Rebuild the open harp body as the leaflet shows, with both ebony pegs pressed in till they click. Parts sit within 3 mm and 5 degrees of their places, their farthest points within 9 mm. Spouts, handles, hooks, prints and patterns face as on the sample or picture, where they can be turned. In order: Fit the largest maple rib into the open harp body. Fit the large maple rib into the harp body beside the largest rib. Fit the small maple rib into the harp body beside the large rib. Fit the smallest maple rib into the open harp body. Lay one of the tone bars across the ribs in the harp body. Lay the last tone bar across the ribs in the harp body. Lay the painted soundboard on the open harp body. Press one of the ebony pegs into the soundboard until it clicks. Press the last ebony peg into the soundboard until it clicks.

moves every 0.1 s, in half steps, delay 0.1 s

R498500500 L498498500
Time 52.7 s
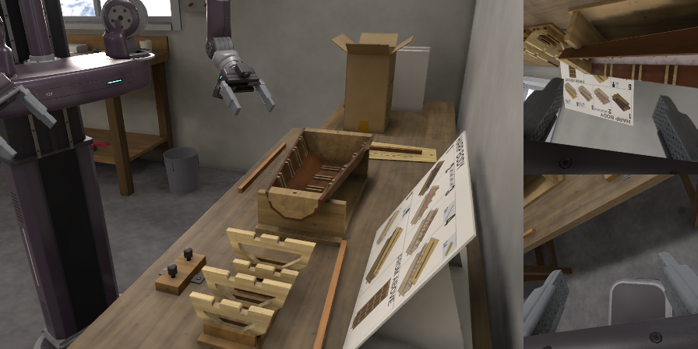C524 R391574456563577499457534416094e354460461 L498579524542558430581509557094e467477565

B502505505
B505517518
R502498501 B510532535
B513545550
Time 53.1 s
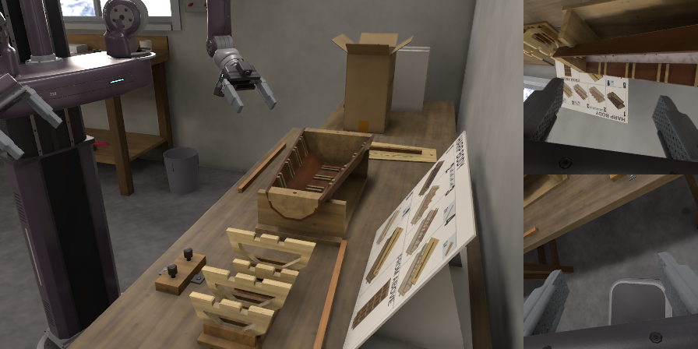C524 R396574458564577502461535415094e358460462 L501578530545558432579509560094e469477568

B515552557
B515552557
B513545550
B509533538
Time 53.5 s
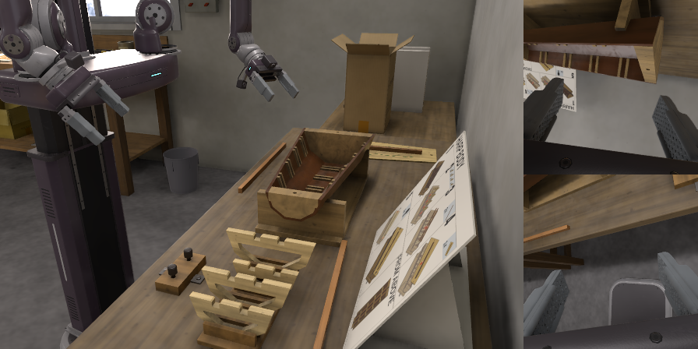C524 R428574478562578511474533409094e386460474 L520580566555558440569510572094e479477596

B505517520
hold
hold
hold
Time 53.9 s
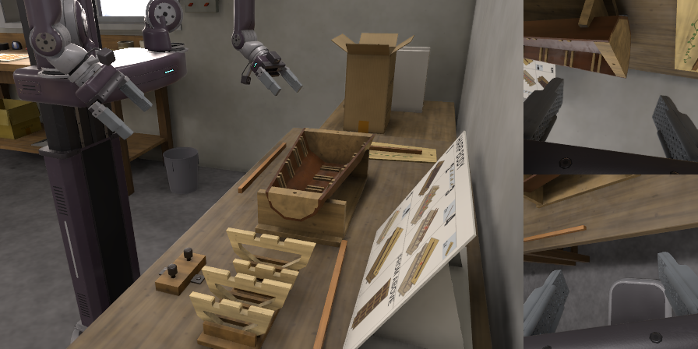C524 R435574484562577514479534408094e397460480 L522579577558558443565509575094e482477608

hold
hold
hold
hold
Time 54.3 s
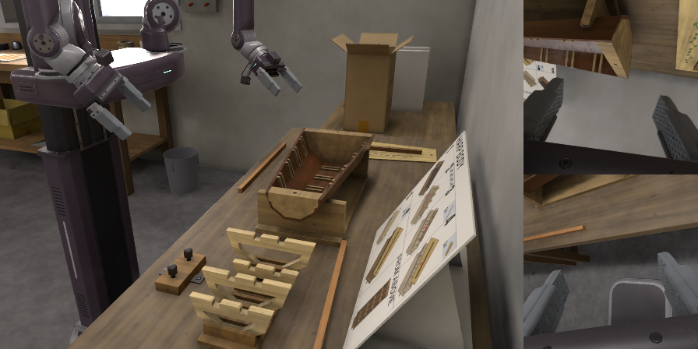C524 R435574484562577515479534408094e397460480 L522579577558558443565510575094e482477608

hold
R516506482498498499500 L497498497483484516489
R541514467494494499500 L498498500467466533478
R562522452492492500500 L500500500450450549500
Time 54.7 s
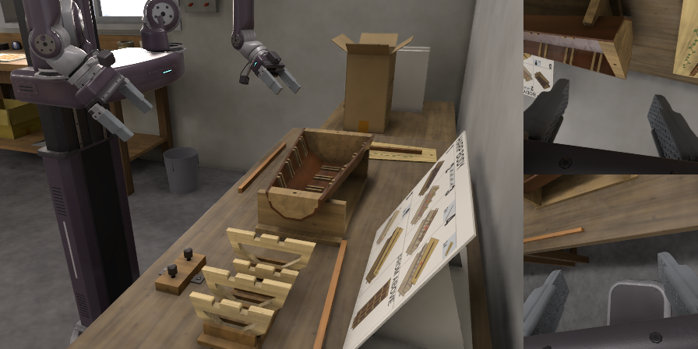C524 R437575482562577514480533408094e398460480 L522579576558558443558520579072e483477608

R574526443490492500496 L502500500440440558490
R579528435489494499500 L500500498435436563500
R578528433489496499495 L498498499433436564489
R578528433487498499500 L498498500435436563500
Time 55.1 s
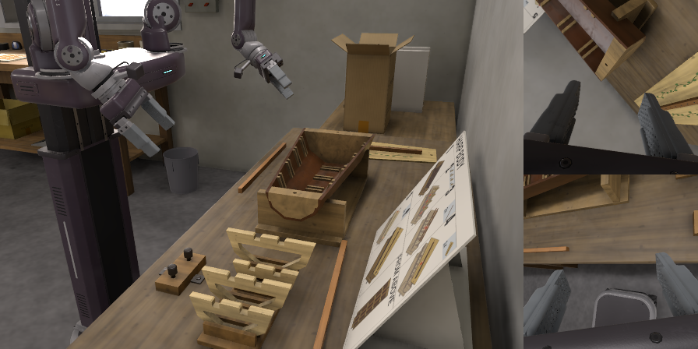C524 R453581470561579513485527405085e409466474 L522579576558558443504568573051e485477609

R578528433487500499493 L498498500435434563489
R578528433487502499500 L498498500433434564500
R578528433487504499491 L498498500439438560500
R578526433487506497500 L499500502467458543500
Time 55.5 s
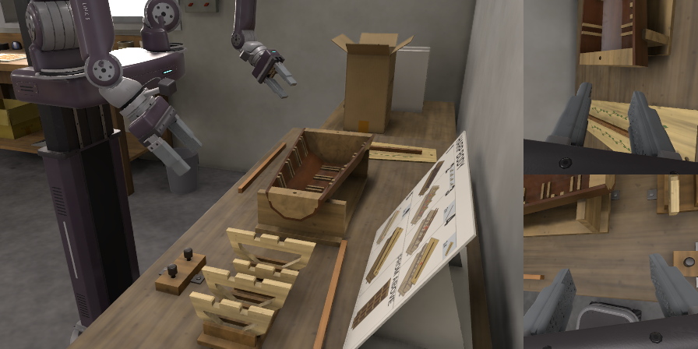C524 R469587456560579507486519403069e420474469 L522579576558558443444579523040e487477610

R578526431487508499490 L499500506500478525500
R578526431487510499500 L502500508519488518500
R578526431487512499488 L502500508526488520500
R578528431487514499500 L502500510530486521500
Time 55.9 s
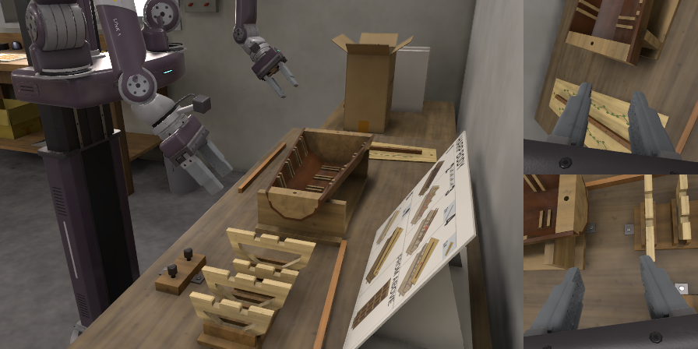C524 R486594442561580497481511402047e429484465 L523579578555569453426566511040e485472605

R576526432487516499489 L500500510530486521500
R571524435489516499500 L500498510528488520500
R562520443489516499494 L500498510528488522500
R549514455491512498500 L501496512528484522500
